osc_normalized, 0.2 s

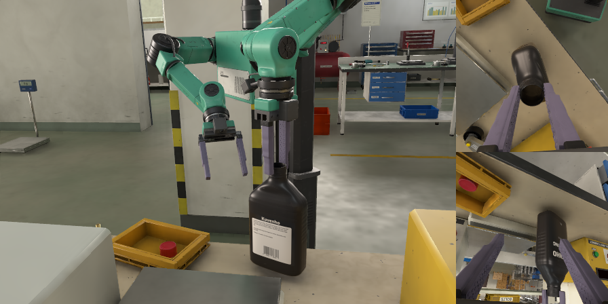R 299 309 174, 17 69 -71, -97 24 0, 80. L 274 501 244, 0 0 -100, -96 -29 0, 33. Camera 664 1132 503, -39 -87 -29, -90 42 -4

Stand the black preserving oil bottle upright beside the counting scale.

[0.000, 0.000, 0.000, 0.000, 0.000, 0.000, -1.00, -0.103, 0.188, -0.005, 0.004, -0.004, 0.387, 1.00]
